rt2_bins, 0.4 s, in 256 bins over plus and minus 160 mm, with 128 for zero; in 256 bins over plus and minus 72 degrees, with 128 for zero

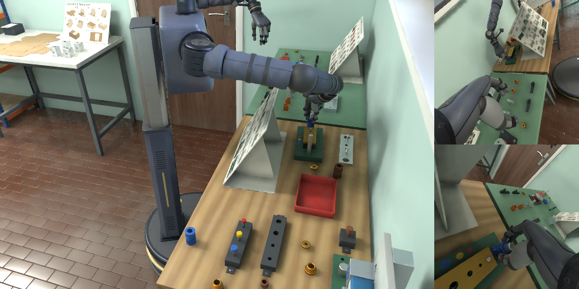R 548 -63 886, 1 -3 -100, -15 99 -3, 24, tips 15 27 124, 24 66 125, 6 67 125, -10 43 56, -22 42 51. L 418 400 1093, 0 0 -100, -33 94 0, 57, tips 15 -11 124, 24 -82 125, 6 -83 126, -10 -40 66, -21 -40 59. Base. Camera -6 -1329 1672, 9 82 -56, 99 -13 -4

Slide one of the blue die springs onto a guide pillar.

0 128 128 118 128 128 128 193 127 116 131 129 133 129 128 135 130 128 128 128 128 128 128 128 128 128 128 128 128 105 128 128 128 128 128 128 128 128 128 128 128 128 128 128 128 128 128 128
